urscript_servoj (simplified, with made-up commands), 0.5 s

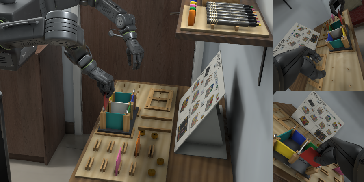R joints 111 21 -127 130 45 -73 125, 442 -47 151, 9 1 -100, 100 -4 9, 0, tips 12 32 104, 21 44 106, 5 45 106, -9 36 47, -18 35 43. L joints 100 66 -113 108 99 -40 -15, 503 236 161, 0 0 -100, -63 77 0, 32, tips 13 -17 104, 20 -61 105, 5 -62 106, -9 -34 55, -18 -32 50. Torso joints 785. Base. Camera 726 -1442 868, -11 89 -44, 99 14 4
right: servoj([1.9408, 0.3662, -2.2188, 2.2629, 0.7790, -1.2785, 2.1842])
right: rq_move(255)
right: set_thumb([0.012, 0.032, 0.104])
right: set_index([0.021, 0.044, 0.106])
right: set_middle([0.005, 0.045, 0.106])
right: set_ring([-0.009, 0.036, 0.047])
right: set_little([-0.018, 0.035, 0.043])
left: servoj([1.7510, 1.1604, -1.9726, 1.8912, 1.7194, -0.6900, -0.2538])
left: rq_move(153)
left: set_thumb([0.013, -0.017, 0.104])
left: set_index([0.020, -0.061, 0.105])
left: set_middle([0.005, -0.062, 0.106])
left: set_ring([-0.009, -0.034, 0.055])
left: set_little([-0.018, -0.032, 0.050])
set_torso([0.785])
set_base([0.000, 0.000, 0.0000])

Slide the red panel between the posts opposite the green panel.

right: servoj([1.9571, 0.2844, -2.2429, 2.2270, 0.8313, -1.2939, 2.1848])
right: set_thumb([0.013, 0.041, 0.101])
right: set_index([0.020, 0.040, 0.104])
right: set_middle([0.005, 0.040, 0.104])
right: set_little([-0.018, 0.034, 0.044])
left: servoj([1.7522, 1.1603, -1.9724, 1.8923, 1.7187, -0.6909, -0.2522])
left: set_thumb([0.012, -0.016, 0.104])
left: set_little([-0.018, -0.033, 0.049])
